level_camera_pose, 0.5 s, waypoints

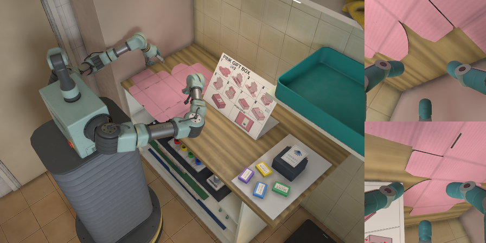R 6 1281 1318, -4 84 54, -48 -49 73, 59, tips 0 -38 147, 33 19 146, -33 19 146. L -212 1281 1627, 36 86 36, -85 46 -26, 59, tips 0 38 147, 33 -19 147, -32 -19 147. Base. Camera 2191, -4 76 65, 100 5 0
R501820579496584554452451573059t500500500i500500500m500500500 L447820657536586536415546474059t500500500i500500500m500500500 B500500500

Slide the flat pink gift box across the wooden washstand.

R501823581493586550453453575060 L447822662533586538417546467060
